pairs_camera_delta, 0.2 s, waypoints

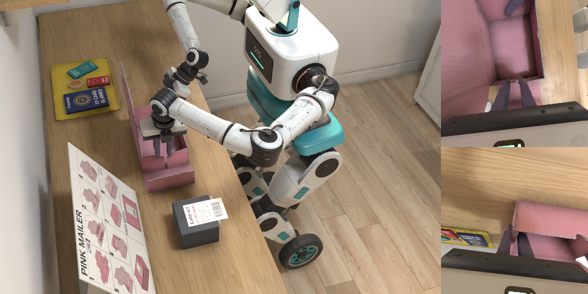R -234 -117 1723, -61 68 41, 30 67 -68, 15. L -180 18 1541, -11 55 83, 96 -17 24, 25. Base. Camera 1199, 1 -70 -72

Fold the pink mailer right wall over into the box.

R: position x=-2 y=+6 z=+11 rotation rx=+0.7 ry=-0.6 rz=+1.3 grip=-5 | L: position x=+3 y=+14 z=+12 rotation rx=-0.1 ry=+1.8 rz=-1.5 grip=-1 | base forward=+0 left=+0 turn_left=+0.0
